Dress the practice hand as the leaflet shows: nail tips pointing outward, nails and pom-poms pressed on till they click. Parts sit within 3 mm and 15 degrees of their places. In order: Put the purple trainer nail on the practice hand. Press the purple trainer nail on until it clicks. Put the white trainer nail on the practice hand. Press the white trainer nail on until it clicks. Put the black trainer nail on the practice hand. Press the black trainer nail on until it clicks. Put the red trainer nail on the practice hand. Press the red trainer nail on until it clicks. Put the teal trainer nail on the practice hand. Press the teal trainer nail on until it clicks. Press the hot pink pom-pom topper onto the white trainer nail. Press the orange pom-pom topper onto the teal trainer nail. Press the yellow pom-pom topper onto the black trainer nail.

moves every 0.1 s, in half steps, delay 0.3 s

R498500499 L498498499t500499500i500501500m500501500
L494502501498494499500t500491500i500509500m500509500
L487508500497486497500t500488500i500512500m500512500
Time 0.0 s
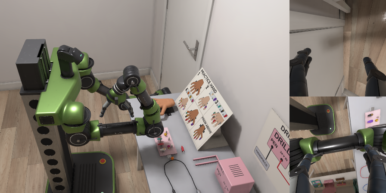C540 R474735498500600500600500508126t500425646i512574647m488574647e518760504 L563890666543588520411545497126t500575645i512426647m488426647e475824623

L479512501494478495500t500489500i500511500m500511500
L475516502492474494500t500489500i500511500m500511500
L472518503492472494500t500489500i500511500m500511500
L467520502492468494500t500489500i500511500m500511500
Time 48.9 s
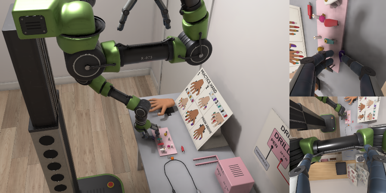C540 R502595453500600500598500520126t500425646i512574647m488574647e545620465 L523801523556582512420557483018t500518645i512482646m488482647e432708546

hold
Lt500503501
hold
Lt500504501
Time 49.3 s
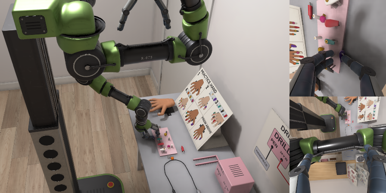C540 R502595453500600500598500520126t500425646i512574647m488574647e545620465 L523801523556582512419557483019t500518645i512482646m488482647e432708546

hold
L497500500
L496498499500500503500
L493498499498500514500
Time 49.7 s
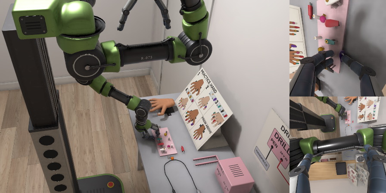C540 R502595453500600500598500520126t500425646i512574647m488574647e545620465 L523801523556582512420557483019t500518645i512482646m488482647e433708546

L494500498494500529500
L496502499491500539500
L496504499491500545500
L497502500493500543500
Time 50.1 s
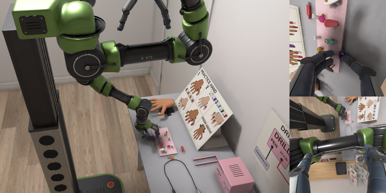C540 R502595453500600500598500520126t500425646i512574647m488574647e545620465 L523800523552585511417553483020t500520646i512482646m488482647e433708546

L497502500494500539500
L497500500494500526500
L496500499
L491498498499500504500
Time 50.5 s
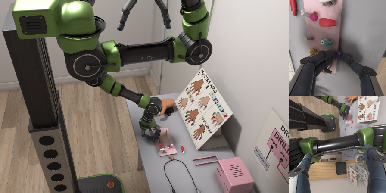C540 R502595453500600500598500520126t500425646i512574647m488574647e545620465 L522801523529596506406529481020t500520646i512482646m488482647e444708543

L488498498t500501500
L488496498t500500499
L491496498t500498499
L491496498
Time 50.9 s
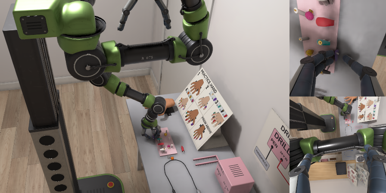C540 R502595453500600500598500520126t500425646i512574647m488574647e545620465 L521801522520598504404521481022t500521646i512482646m488482647e450707542

L488498498
L488496498t500499500
L486492498
L486486498
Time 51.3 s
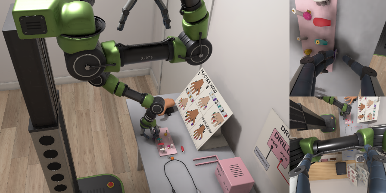C540 R502595453500600500598500520126t500425646i512574647m488574647e545620465 L519801522520598504404521481021t500520645i512482646m488482647e449707542

L486482498
L490484497
hold
hold
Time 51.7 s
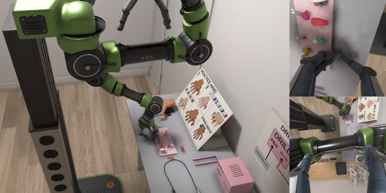C540 R502595453500600500598500520126t500425646i512574647m488574647e545620465 L517799522520598505404521481020t500519645i512482646m488482647e446707543

hold
hold
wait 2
L502498501513500506500
L505500504527498512500
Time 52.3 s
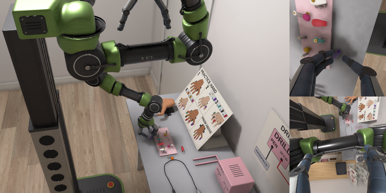C540 R502595453500600500598500520126t500425646i512574647m488574647e545620465 L516798521520598504404521481020t500519645i512482646m488482647e444708543

L507502501537498515500
L504506498540498515500
L503510497534500513500
L500512497525500510500
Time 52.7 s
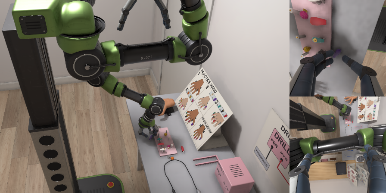C540 R502595453500600500598500520126t500425646i512574647m488574647e545620465 L517798522515597517403518482020t500519645i512482646m488482647e450707540

L496512499515500507500
L496508502
L493504502
L493502502
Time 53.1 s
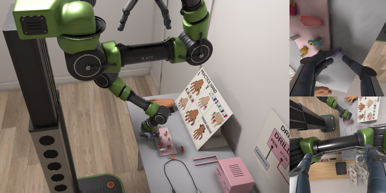C540 R502595453500600500598500520126t500425646i512574647m488574647e545620465 L517800522508594533402514485020t500519645i512482646m488482647e460704535

L490500502
L487498503
L487498503
L487498503
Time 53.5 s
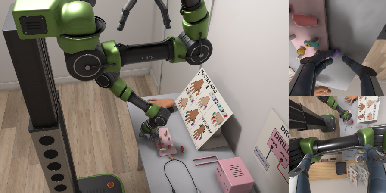C540 R502595453500600500598500520126t500425646i512574647m488574647e545620465 L517801522508594534402513485020t500519645i512482646m488482647e460704535

hold
L496494502
L501488498
L504482498
